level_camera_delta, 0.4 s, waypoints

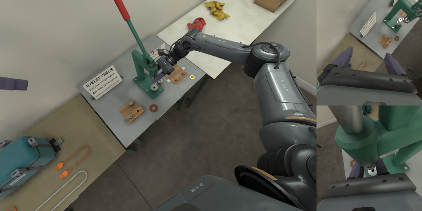R -28 587 401, -70 59 -41, -51 0 86, 35. L -417 279 184, 13 90 40, 95 -1 -30, 94. Base. Camera 750, 0 93 36, 100 0 0

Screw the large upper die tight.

R499500499500482500465 L501501499500500500500 B500500500
